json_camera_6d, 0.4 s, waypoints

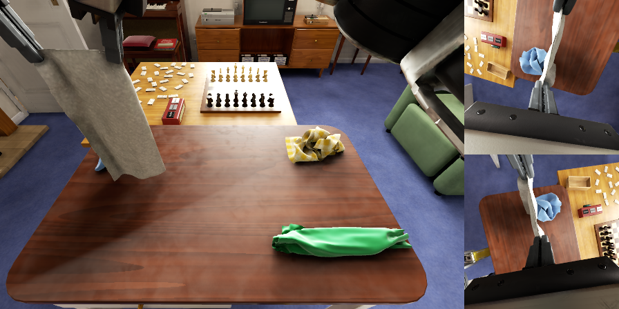R -188 -163 338, -34 51 79, 0 -84 54, 2. L -318 -164 338, 8 54 84, 0 84 -54, 2. Base. Head 0 46. Camera 1277, 0 -70 -72
{"right": {"position": [-0.188, -0.163, 0.338], "rotation": [-0.940, -0.183, -0.287, 0.000, -0.843, 0.539], "gripper": 0.002}, "left": {"position": [-0.318, -0.164, 0.338], "rotation": [0.997, -0.039, -0.065, -0.002, 0.842, -0.539], "gripper": 0.002}, "base": [0.000, 0.000, 0.000], "head": [0.000, 0.799]}

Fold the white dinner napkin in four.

{"right": {"position": [-0.188, -0.128, 0.342], "rotation": [-0.940, -0.192, -0.282, -0.007, -0.816, 0.578], "gripper": 0.005}, "left": {"position": [-0.318, -0.128, 0.342], "rotation": [0.997, -0.046, -0.058, 0.004, 0.814, -0.581], "gripper": 0.004}, "base": [0.000, 0.000, 0.000], "head": [0.000, 0.798]}
